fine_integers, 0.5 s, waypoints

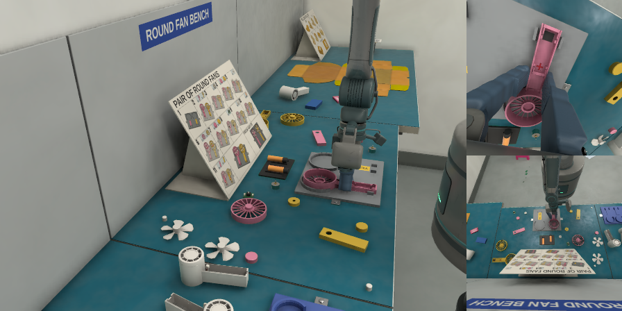R 391 -12 22, -2 14 -99, -15 98 14, 27. Base. Camera 203 921 594, 43 -77 -46, -88 -48 -3
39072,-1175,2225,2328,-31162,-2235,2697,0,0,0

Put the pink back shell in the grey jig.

38990,-1138,2173,2321,-31167,-2233,4230,0,-1,0
